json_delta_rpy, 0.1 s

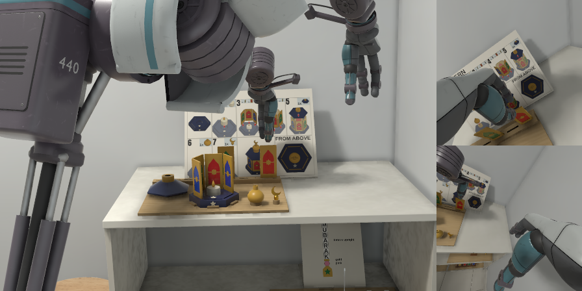R 664 -259 327, 0 0 -100, 100 0 0, 119, tips 21 -14 152, 30 130 154, 6 130 154. L 927 95 159, 7 3 -100, -89 -45 -8, 17, tips 22 -39 154, 29 -77 155, 5 -76 155. Base. Camera -665 -644 513, 85 49 -21, 49 -87 -4

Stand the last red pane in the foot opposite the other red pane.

{}
